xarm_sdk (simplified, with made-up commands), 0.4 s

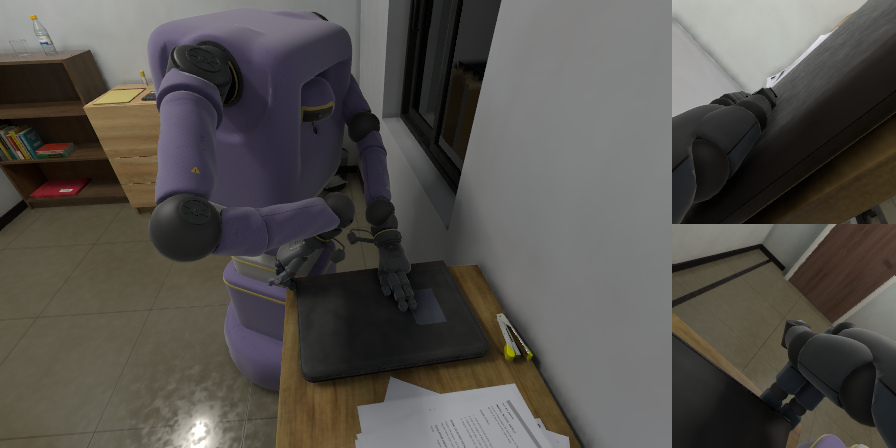R 261 -326 19, -3 -2 -100, -88 -47 4, 0, tips 44 84 67, 26 42 108, 7 42 108. L 471 -252 -25, 24 -37 -90, -52 74 -44, 25, tips 46 -90 63, 26 -130 84, 7 -130 84. Camera 551 -751 569, -31 73 -61, 93 38 -3
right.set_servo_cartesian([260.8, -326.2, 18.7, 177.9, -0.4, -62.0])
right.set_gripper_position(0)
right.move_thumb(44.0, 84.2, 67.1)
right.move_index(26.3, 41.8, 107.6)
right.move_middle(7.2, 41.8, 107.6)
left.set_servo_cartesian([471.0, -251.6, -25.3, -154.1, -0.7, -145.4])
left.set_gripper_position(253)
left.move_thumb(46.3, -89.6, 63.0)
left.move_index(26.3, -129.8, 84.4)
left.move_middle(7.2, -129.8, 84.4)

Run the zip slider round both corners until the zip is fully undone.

right.set_servo_cartesian([274.8, -345.8, 17.9, 176.9, -0.8, -62.5])
right.move_thumb(43.8, 84.2, 67.1)
right.move_index(26.3, 38.0, 105.6)
right.move_middle(7.2, 38.0, 105.6)
left.set_servo_cartesian([470.9, -245.2, -42.4, -156.7, 0.4, -144.9])
left.set_gripper_position(99)
left.move_thumb(45.0, -89.1, 64.4)
left.move_index(26.3, -121.8, 92.5)
left.move_middle(7.2, -121.6, 93.5)
